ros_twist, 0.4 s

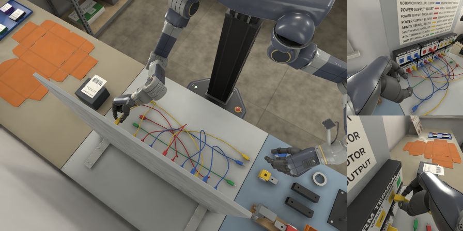R 580 -224 180, 60 0 -80, -1 -100 -1, 3, tips 14 34 124, 16 59 126, 7 45 63, -10 42 56, -22 42 51. L 423 357 271, -3 -62 -79, -95 26 -17, 12, tips 15 -28 124, 16 -66 126, 7 -44 74, -10 -40 66, -21 -39 60. Base. Camera 739 180 1056, -31 -23 -92, -54 84 -3

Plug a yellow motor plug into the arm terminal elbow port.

right_twist: {linear: {x: 0.006, y: 0.002, z: 0.000}, angular: {x: 0.00, y: 0.00, z: 0.00}}
right_gripper: {position: 0.000}
right_thumb: {thumb_x: 0.000, thumb_y: 0.000, thumb_z: 0.000}
right_index: {index_x: 0.000, index_y: 0.000, index_z: 0.000}
right_middle: {middle_x: 0.000, middle_y: 0.000, middle_z: 0.000}
right_ring: {ring_x: 0.000, ring_y: 0.000, ring_z: 0.000}
right_little: {little_x: 0.000, little_y: 0.000, little_z: 0.000}
left_twist: {linear: {x: 0.000, y: 0.000, z: 0.000}, angular: {x: 0.00, y: 0.00, z: 0.00}}
left_gripper: {position: 0.012}
left_thumb: {thumb_x: 0.000, thumb_y: 0.000, thumb_z: 0.000}
left_index: {index_x: 0.000, index_y: 0.000, index_z: 0.000}
left_middle: {middle_x: 0.000, middle_y: 0.000, middle_z: 0.000}
left_ring: {ring_x: 0.000, ring_y: 0.000, ring_z: 0.000}
left_little: {little_x: 0.000, little_y: 0.000, little_z: 0.000}
cmd_vel: {linear: {x: 0.000, y: 0.000}, angular: {z: 0.000}}
